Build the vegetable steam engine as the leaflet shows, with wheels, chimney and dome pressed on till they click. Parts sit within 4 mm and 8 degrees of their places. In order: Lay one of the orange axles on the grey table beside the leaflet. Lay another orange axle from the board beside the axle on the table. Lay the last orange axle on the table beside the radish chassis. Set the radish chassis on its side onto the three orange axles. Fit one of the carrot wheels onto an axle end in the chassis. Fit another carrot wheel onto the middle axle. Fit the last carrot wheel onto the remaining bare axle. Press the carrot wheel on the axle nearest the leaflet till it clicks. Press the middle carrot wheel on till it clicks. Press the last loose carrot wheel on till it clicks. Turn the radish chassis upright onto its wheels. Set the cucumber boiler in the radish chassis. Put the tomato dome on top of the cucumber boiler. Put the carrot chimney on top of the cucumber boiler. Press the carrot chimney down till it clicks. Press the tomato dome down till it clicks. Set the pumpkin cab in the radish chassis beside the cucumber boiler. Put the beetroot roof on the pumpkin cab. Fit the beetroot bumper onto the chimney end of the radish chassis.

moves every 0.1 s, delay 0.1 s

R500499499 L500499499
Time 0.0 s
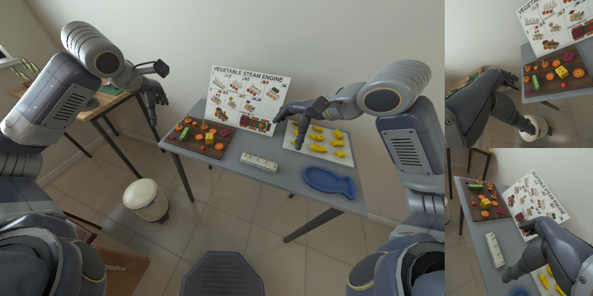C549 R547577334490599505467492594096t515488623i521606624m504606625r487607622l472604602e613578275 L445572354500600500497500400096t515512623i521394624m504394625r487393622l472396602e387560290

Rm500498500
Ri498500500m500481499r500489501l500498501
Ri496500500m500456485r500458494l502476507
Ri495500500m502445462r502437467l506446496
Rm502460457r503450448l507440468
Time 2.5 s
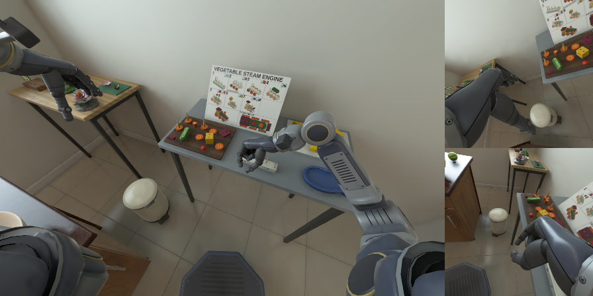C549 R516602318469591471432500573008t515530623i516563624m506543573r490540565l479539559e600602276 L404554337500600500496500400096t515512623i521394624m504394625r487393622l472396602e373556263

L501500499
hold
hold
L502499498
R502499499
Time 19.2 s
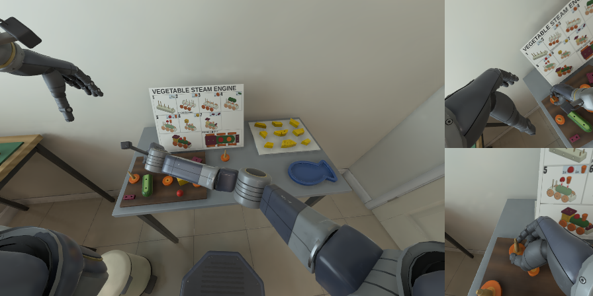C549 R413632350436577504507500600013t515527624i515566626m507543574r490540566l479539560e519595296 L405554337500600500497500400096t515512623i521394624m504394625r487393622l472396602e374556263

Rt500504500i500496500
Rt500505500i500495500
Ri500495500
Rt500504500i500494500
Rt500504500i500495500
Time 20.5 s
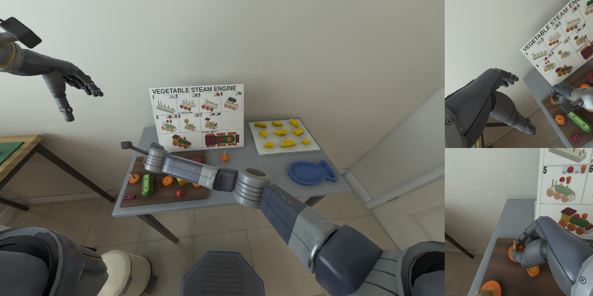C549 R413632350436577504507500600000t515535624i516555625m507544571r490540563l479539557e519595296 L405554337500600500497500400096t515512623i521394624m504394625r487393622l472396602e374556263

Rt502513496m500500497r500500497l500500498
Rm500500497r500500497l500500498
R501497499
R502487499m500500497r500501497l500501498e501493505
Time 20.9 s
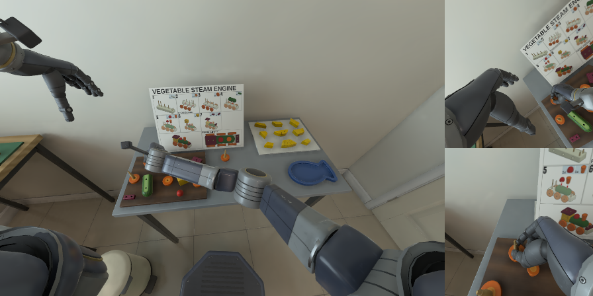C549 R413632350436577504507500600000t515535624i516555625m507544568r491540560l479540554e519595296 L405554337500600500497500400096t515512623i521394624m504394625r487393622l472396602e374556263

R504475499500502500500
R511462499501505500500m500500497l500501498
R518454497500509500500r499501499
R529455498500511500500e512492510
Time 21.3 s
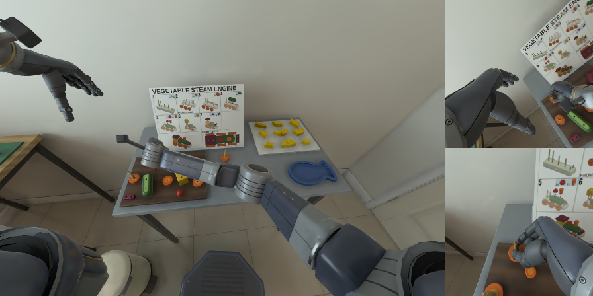C549 R416619350436577508513500599000t515535624i516555625m507544565r491541557l479541552e521592300 L405554337500600500497500400096t515512623i521394624m504394625r487393622l472396602e374556263

R537460498500512500500m500501498r499501499l500501499e517493511
R544468499500512500500e522498510
R549473499500511500500e524502508
R552480499499511500500r500501499e527505505
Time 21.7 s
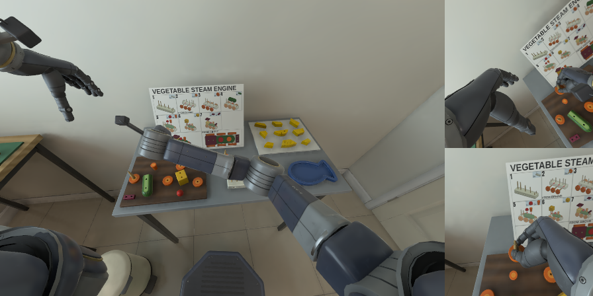C549 R433603350439577519530500595000t515535624i516555625m507545563r490542556l478542551e531591304 L405554337500600500497500400096t515512623i521394624m504394625r487393622l472396602e374556263

R553485499499511500500e528507503
R554491499500510499500e530509501
R555495499500510499500e531511499
R556499499500510500500e532513496
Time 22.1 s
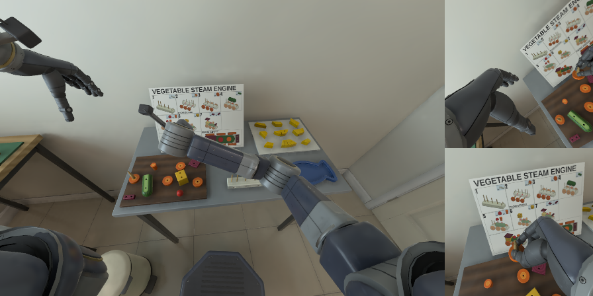C549 R456598350443577528544500590000t515535624i516555625m507545562r490543556l478542551e544595305 L405554337500600500497500400096t515512623i521394624m504394625r487393622l472396602e374556263

R556503499499510500500e533515493
R555507499499510500500e531516489
R554511499500510500500e532517486
R552516499500510499500e532519482
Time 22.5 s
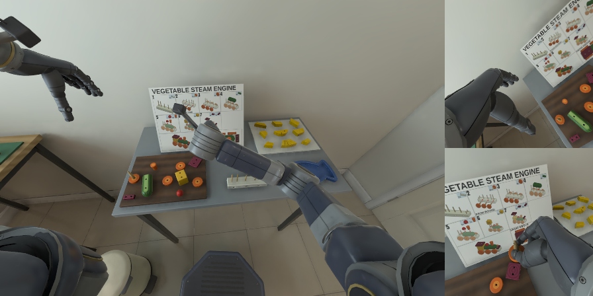C549 R479599351447577536557501582000t515535624i516555625m507545562r490543556l478542551e559602300 L405554337500600500497500400096t515512623i521394624m504394625r487393622l472396602e373556263

R551521499500511499500e530520478
R547526499500511500500e527521474
R543532499499511500500e523523470
R537538499499512500500e517523468
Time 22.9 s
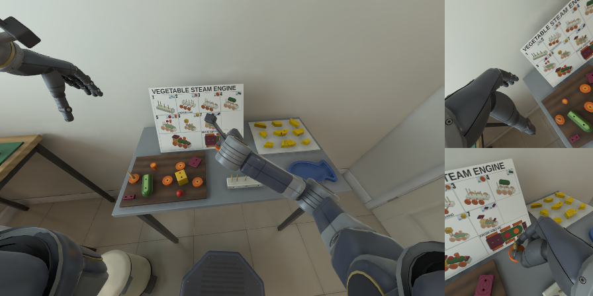C549 R501610351454577544570501572000t515535624i516555625m507545562r490543556l478542551e571612288 L405554337500600500497500400096t515512623i521394624m504394625r487393622l472396602e373556263

R529542498500512500500e511521468
R519541498500509500500e506518472
R510537499500506500500e502514478
R505528499e500509485
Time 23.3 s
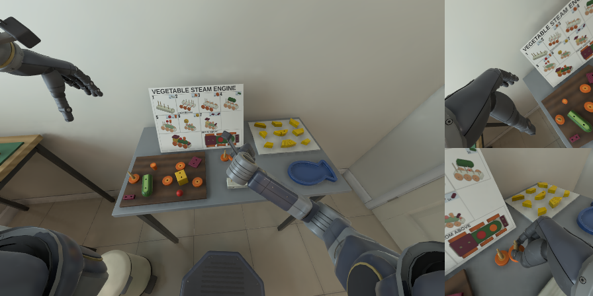C549 R512628351461577550580501560000t515535624i516555625m507545562r490543556l478542551e574620276 L405554337500600500497500400096t515512623i521394624m504394625r487393622l472396602e373556263

R502519499t503514495r500501500
R501509499
hold
R501500499
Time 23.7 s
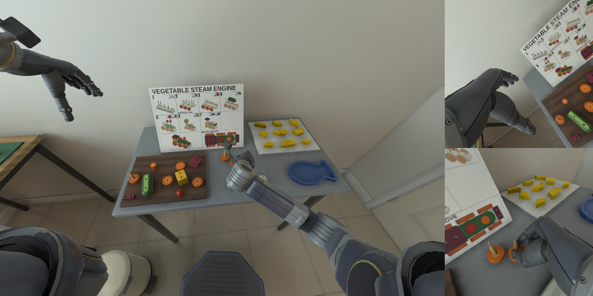C549 R512635351462577551581501559000t516535624i516556625m507545562r490543556l478542551e574622273 L405554337500600500497500400096t515512623i521394624m504394625r487393622l472396602e373556263

hold
Rt501510497i502490496
Rt500503499i500497499
R501499499501501500500t500499500i500501500
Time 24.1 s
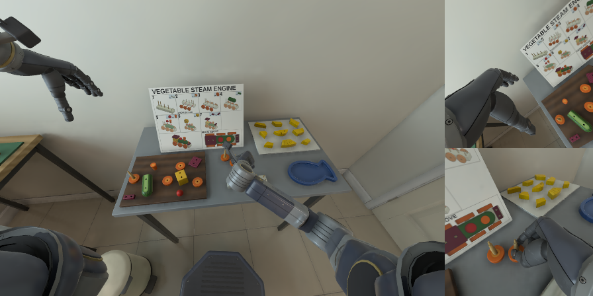C549 R512635351462577551581501559000t516535624i516556625m507545562r490543556l478542551e574622273 L405554337500600500497500400096t515512623i521394624m504394625r487393622l472396602e373556263

Rt500498500i500502500
R501499499501500501500t500497500i500503500
Rt500496500i499504500
R502497498501500501500t500492500i499510500m500499505r500498504l501498502
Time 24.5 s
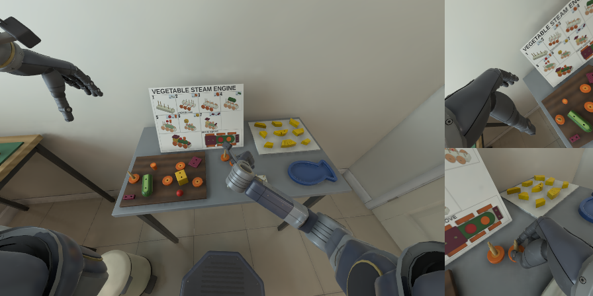C549 R513635351461576552581501559004t516532624i516559625m507545562r490543556l478542551e574622272 L405554337500600500497500400096t515512623i521394624m504394625r487393622l472396602e373556263

R506490493t499494501m500499504r500499503l500499503
R508481487m499499507r500498507l501498506
R499469485m499500504r500500504l500499504e499494512
R486462485500499500500r500500504l500500502e490488528
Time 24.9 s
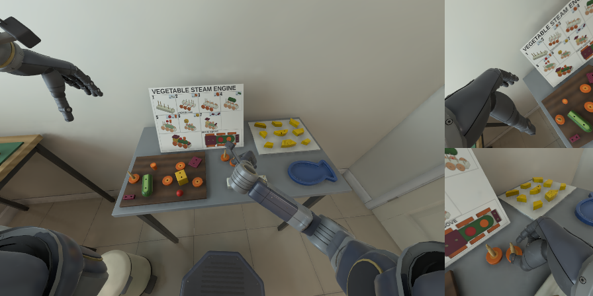C549 R514629348461576552581501559015t515525625i515568626m506543568r490541561l479540556e575621273 L405554337500600500497500400096t515512623i521394624m504394625r487393622l472396602e373556263

R471466487500495499500m500500502r500500502l500500502e481485535
R459474488499491499500m500500502r500500502e476484534
R452480490498485499500m500500502e477484529
R451484491498479498500m500500502r500499501l501500501e481484524
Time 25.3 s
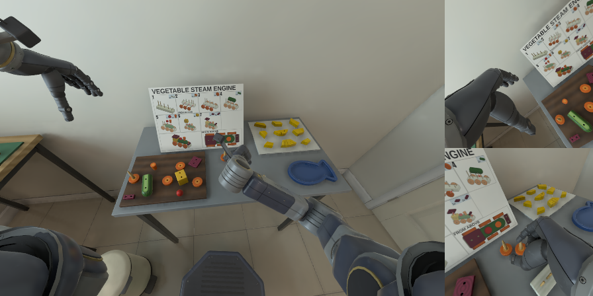C549 R500615342457577548575501567015t515525625i515569626m506543571r490541564l478539558e566615287 L405554337500600500497500400096t515512623i521394624m504394625r487393622l472396602e373556263

R451488492499478498500m500500502r500499501e483485520
R450491493499479498500m500500502l500500501e481485519
R449494493499479498500m500500502r500500501e479485517
R448495493499479498500e478486515
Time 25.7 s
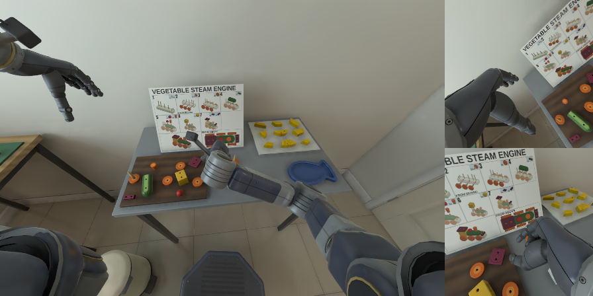C549 R477611339447580530550500587015t515525625i515569626m506543573r490540566l479539559e557608296 L405554337500600500497500400096t515512623i521394624m504394625r487393622l472396602e373556263

R448497493499480498500e477486513
R448499494500480498500e476485511
R448501494500480498500e476485510
R448502494500480498500e475485508
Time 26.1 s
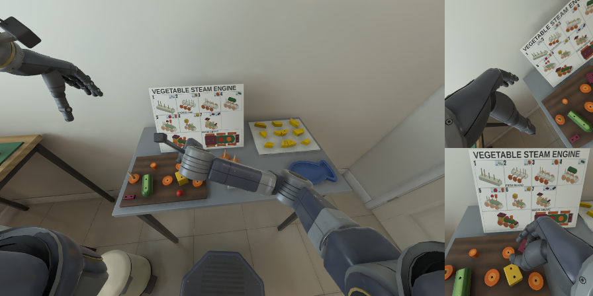C549 R450610335444582510517500599015t515525625i515569626m506543574r490541566l478539559e546601301 L405554337500600500497500400096t515512623i521394624m504394625r487393622l472396602e373556263

R448504495500479498500e474485506
R448507495500478498500e473485504
R449511495501478498500e472486502
R451514495501479498500e471487499
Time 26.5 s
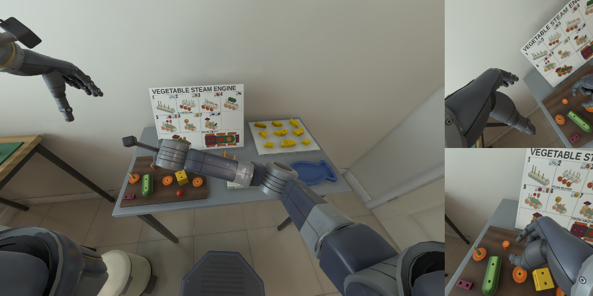C549 R429613332446584493489501599015t515525625i515569626m506543574r490541566l478539559e533594303 L405554337500600500497500400096t515512623i521394624m504394625r487393622l472396602e374556263

R458517495501487499500e471491495
R467519496
R480519496
R490516498
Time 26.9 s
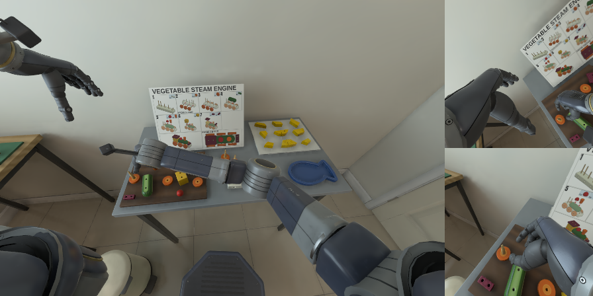C549 R411621330450585486473500596015t515525625i515569626m506543574r490541566l478539559e522592300 L405554337500600500497500400096t515512623i521394624m504394625r487393622l472396602e374556263

R497510499
hold
hold
hold
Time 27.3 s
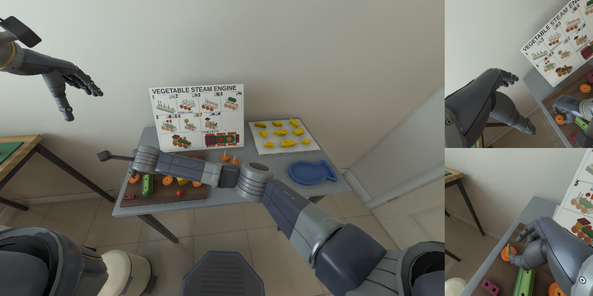C549 R410624330449585486473500596015t515525625i515569626m506543574r490541566l478539559e521592299 L405554337500600500497500400096t515512623i521394624m504394625r487393622l472396602e374556263

R496509497500499500500t500503500i500497500
R492517496t500506499i500495499m500501500r500500499
R491517496t500502500i500497500r500499500
R492513496
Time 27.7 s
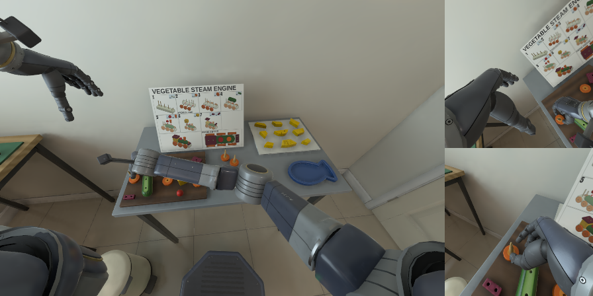C549 R407629329450585485472500596010t515529624i515565625m506543574r490540566l478539559e518594297 L405554337500600500497500400096t515512623i521394624m504394625r487393622l472396602e374556263

R496507497t500499500
hold
R502499500r500501500
hold
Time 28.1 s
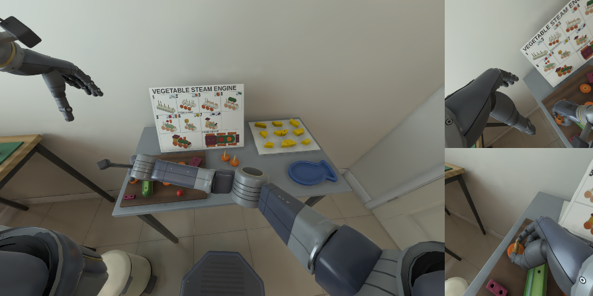C549 R405631328449585485472500596011t515529624i515565626m506544574r490540566l478539559e517594296 L405554337500600500497500400096t515512623i521394624m504394625r487393622l472396602e374556263

hold
hold
Rt500505500i500494500
hold
Rt500505500i501494500
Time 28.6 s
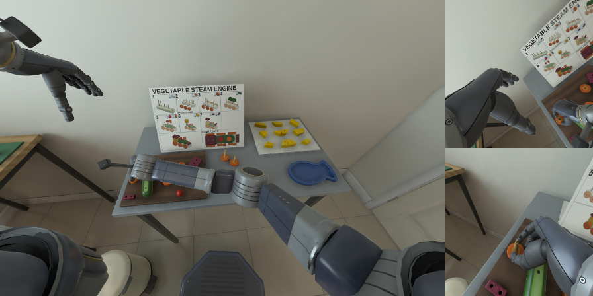C549 R406631328449585486473500596005t515532624i515561626m506544574r490540566l478539559e517594296 L405554337500600500497500400096t515512623i521394624m504394625r487393622l472396602e374556263

Rt500504500i501494500
Rt500504500i501494500
Rt500502500
Rt501505498i501494497r500500499
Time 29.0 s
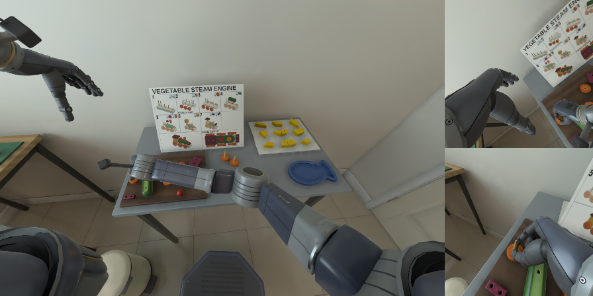C549 R406631328449585486473500596001t515534625i516557626m506544574r490540566l478539559e517594296 L405554337500600500497500400096t515512623i521394624m504394625r487393622l472396602e374556263

Rt501511496i502489495m500500497r500500497l501500498
Rt501515494i502486494
Rt501514495i502487495m500500497r500500497l501500497
Rm500500497r500500497
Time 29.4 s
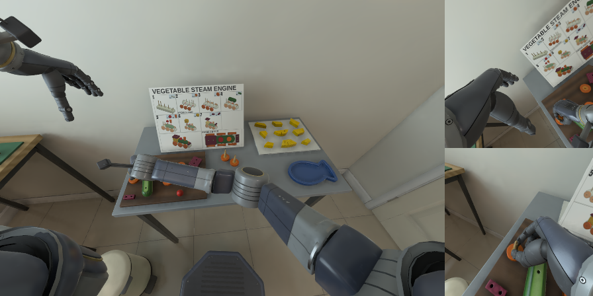C549 R406631328449585486473500596000t515536624i516556625m506544571r490540563l479539558e517594296 L405554337500600500497500400096t515512623i521394624m504394625r487393622l472396602e374556263

Rt502513496m500500497r500500497l501500498
Rm500500497r500500497l500500498
hold
Rm500500497r500501497l500500498
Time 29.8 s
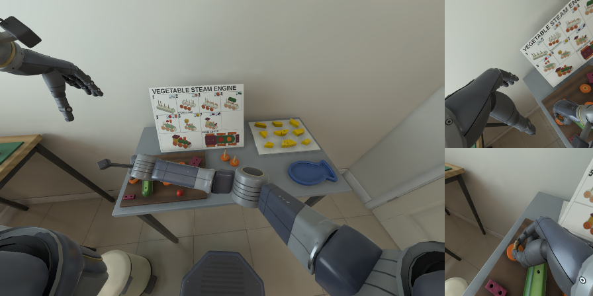C549 R406631328449585486473500596000t514536624i517556625m506544567r490540560l479540554e517594296 L405554337500600500497500400096t515512623i521394624m504394625r487393622l472396602e374556263

R502493499
R503483499t503513496m500500497r500501498l500501498
R510471500e507490509
R521463501m500501498r499501498l500501498e516490514
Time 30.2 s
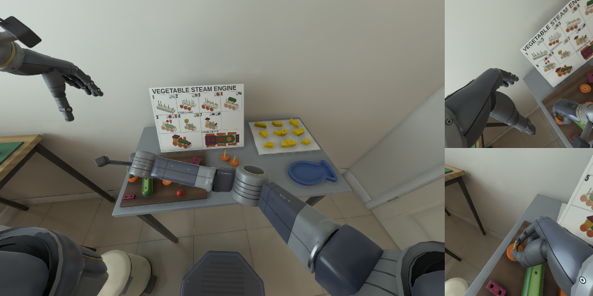C549 R407625329449585486473500596000t515536624i517556625m506544565r491541557l479540552e519592298 L405554337500600500497500400096t515512623i521394624m504394625r487393622l472396602e374556263

R532463504e525495515
R541468505e532500513
R546474505499500500500e537503511
R549480505e539505508
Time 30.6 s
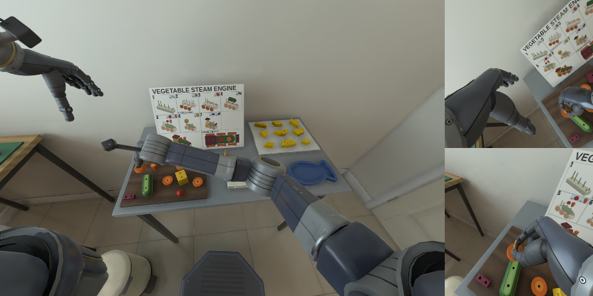C549 R424611331449585486473500596000t515536624i517556625m506545563r490542556l478541551e532592304 L405554337500600500497500400096t515512623i521394624m504394625r487393622l472396602e374556263

R551485505e541507505
R553488506e542508501
R553491506e542510497
R553493506e541510494
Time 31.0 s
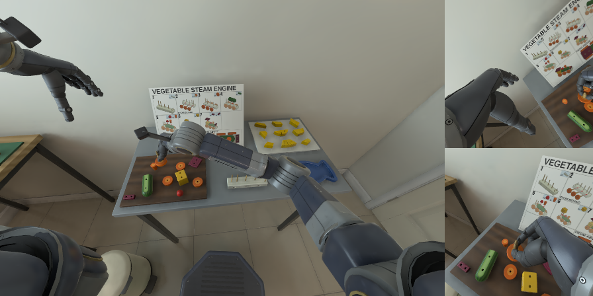C549 R446605334449585486473500596000t515536624i517556625m506545563r490542556l478541551e551595305 L405554337500600500497500400096t515512623i521394624m504394625r487393622l472396602e374556263

R554496506e541511491
R554498506e541511488
R553501506e539511484
R553503506e537511480
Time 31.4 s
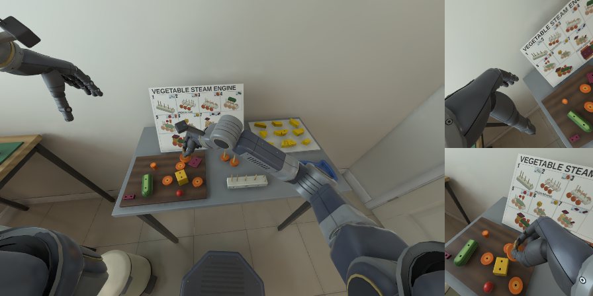C549 R472605337449585486473500596000t515536624i517556625m506545563r490542556l478541551e569600299 L405554337500600500497500400096t515512623i521394624m504394625r487393622l472396602e373556263

R553505506e535512477
R552507506e532512475
R552510506e529512472
R551512506e526512470
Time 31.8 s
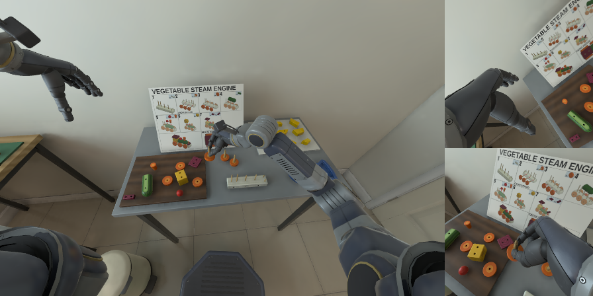C549 R492608340449585486473500596000t515536624i517556625m506545563r490542556l478541551e583606287 L405554337500600500497500400096t515512623i521394624m504394625r487393622l472396602e373556263

R550516506e521513469
R548520505e517513468
R545526505
R541532504
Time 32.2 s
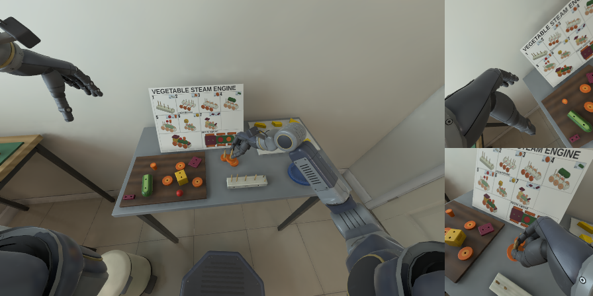C549 R513617343449585486473500596000t515536624i517556625m506545563r490542556l478541551e591613273 L405554337500600500497500400096t515512623i521394624m504394625r487393622l472396602e373556263

R531535503
R519535502500500499500
R510530500
R504522499e497505492
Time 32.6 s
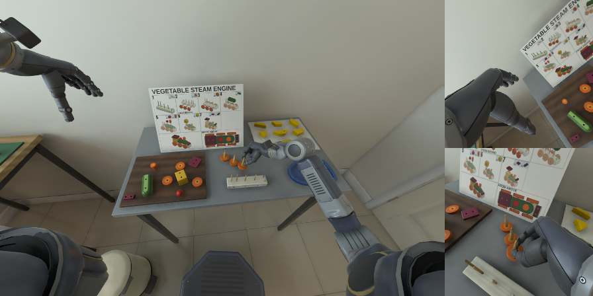C549 R522632344449585486473500596000t515536624i517556625m506545563r490542556l478541551e589619262 L405554337500600500497500400096t515512623i521394624m504394625r487393622l472396602e373556263

R501513499
hold
R500501499
hold
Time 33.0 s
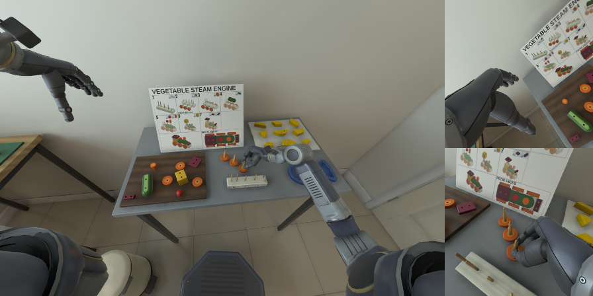C549 R522635344450585486473500596000t515536624i517556625m506545563r490542556l478541551e589620261 L405554337500600500497500400096t515512623i521394624m504394625r487393622l472396602e373556263

hold
R501501499499500500500t502507498i501493498
R501501499499500501500t499500500i500499500
Rt500498500i500501500
R500500499t500497500i500502500
R500499499500500501500t500497500i500504500
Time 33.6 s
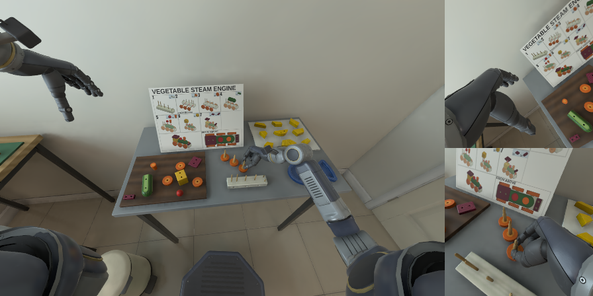C549 R523635344449585485473501596003t515534624i517558626m506545563r490542556l478541551e589620261 L405554337500600500497500400096t515512623i521394624m504394625r487393622l472396602e373556263

R501497499t500492500i499509500m500500502r500499502l500499502
R506489500500500501500t500485500i499517500m500497504r500499506l500499505
R511480502500499499500t500478500i499522500m500499504r500499505l500499504
R511475500504495493500t499477500i499523500m500499507
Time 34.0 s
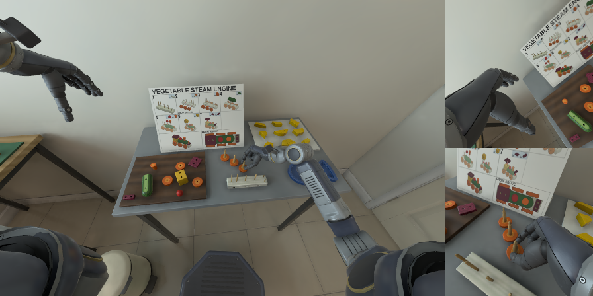C549 R524632344448584485473501596020t515522624i516571626m506543566r490541560l478540554e591618262 L405554337500600500497500400096t515512623i521394624m504394625r487393622l472396602e373556263

R508473495508490486500t500485500m500500506r500500502l501500502
R506476490511488481500m500500505r500500502
R505482486513487480500t500498500r500500502
R504487481514486481500r500500502l500500502e514485503
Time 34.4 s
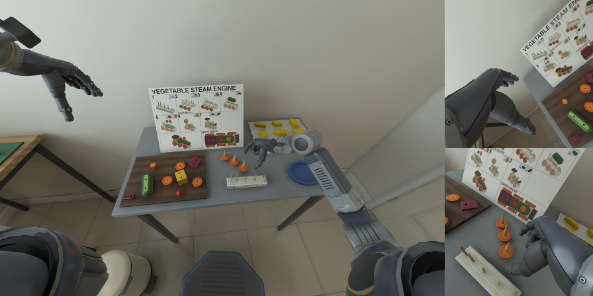C549 R528622342470595491459496591048t515504624i515590626m506543573r490541563l479540557e597610268 L405554337500600500497500400096t515512623i521394624m504394625r487393622l472396602e373556263

R505490478515486481500m500500501r500500502e514489496
R506494476517486482500r500500502e512495488
R506497475518486484500r500500502l501500501
R507500474518486485500
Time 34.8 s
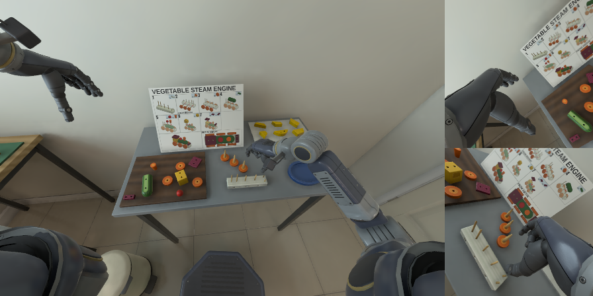C549 R531619334498599512438490578048t515503624i515590626m506543574r490541565l478540559e602608263 L405554337500600500497500400096t515512623i521394624m504394625r487393622l472396602e373556263

R507503473519486486500
R507506474521486488500e505507448
R506508476521486489500e507502440
R506511479522486490500e509491434
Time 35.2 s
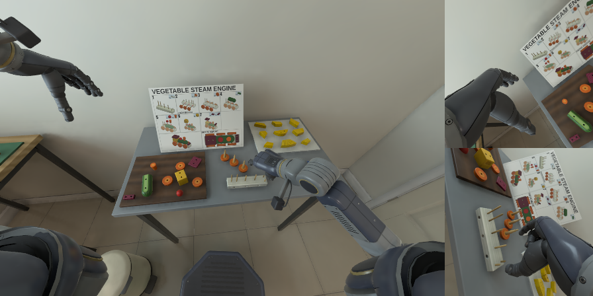C549 R535620324512590542421483559048t515503624i515590626m506543574r490541566l479539559e605610241 L405554337500600500497500400096t515512623i521394624m504394625r487393622l472396602e373556263

R506514482523486492500e516473436
R506518486523486494500e520460448
R504520489521486495500e514464462
R502520495516489497500e504482478
